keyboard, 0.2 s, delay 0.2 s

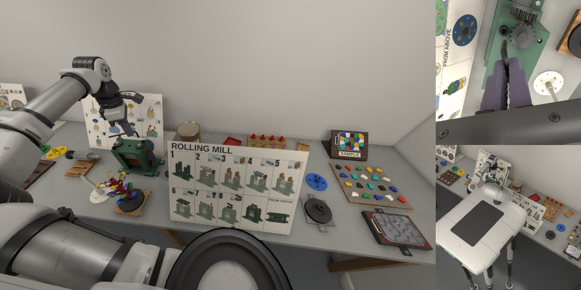R -339 365 425, 1 100 0, 39 0 -92, 5. Base. Head 9 46. Camera 1457, 0 72 70, 100 0 0

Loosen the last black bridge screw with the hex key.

> d3 f5 w1 e2 x5
